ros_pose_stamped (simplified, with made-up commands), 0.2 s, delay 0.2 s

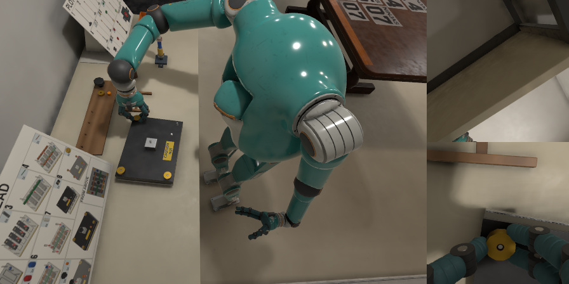R 442 -153 822, 0 0 -100, -99 14 0, 14, tips 0 -16 145, 12 16 146, -12 15 146. L 102 323 610, 97 -19 14, 7 81 58, 126, tips 0 75 145, 12 -74 147, -12 -74 147. Base. Camera 380 392 1544, -24 -44 -86, -95 30 12
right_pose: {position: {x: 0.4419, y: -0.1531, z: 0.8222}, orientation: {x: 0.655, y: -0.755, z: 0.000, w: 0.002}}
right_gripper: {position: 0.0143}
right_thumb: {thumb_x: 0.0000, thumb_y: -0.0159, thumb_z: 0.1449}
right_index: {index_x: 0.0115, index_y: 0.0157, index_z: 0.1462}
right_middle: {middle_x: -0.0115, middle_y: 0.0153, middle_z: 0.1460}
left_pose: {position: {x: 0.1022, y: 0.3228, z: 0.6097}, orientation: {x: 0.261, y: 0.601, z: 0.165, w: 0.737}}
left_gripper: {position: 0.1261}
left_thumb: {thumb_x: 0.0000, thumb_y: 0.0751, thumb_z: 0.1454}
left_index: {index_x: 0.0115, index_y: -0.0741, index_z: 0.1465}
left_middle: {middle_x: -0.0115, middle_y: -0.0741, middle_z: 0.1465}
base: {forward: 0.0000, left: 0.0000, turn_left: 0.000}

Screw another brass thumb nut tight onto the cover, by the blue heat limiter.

right_pose: {position: {x: 0.4398, y: -0.1545, z: 0.8221}, orientation: {x: 0.270, y: -0.963, z: 0.000, w: 0.000}}
right_gripper: {position: 0.0004}
right_thumb: {thumb_x: 0.0000, thumb_y: 0.0104, thumb_z: 0.1307}
right_index: {index_x: 0.0115, index_y: -0.0052, index_z: 0.1371}
right_middle: {middle_x: -0.0115, middle_y: -0.0040, middle_z: 0.1376}
left_pose: {position: {x: 0.1019, y: 0.3225, z: 0.6099}, orientation: {x: 0.261, y: 0.601, z: 0.165, w: 0.737}}
base: {forward: 0.0000, left: 0.0001, turn_left: 0.000}
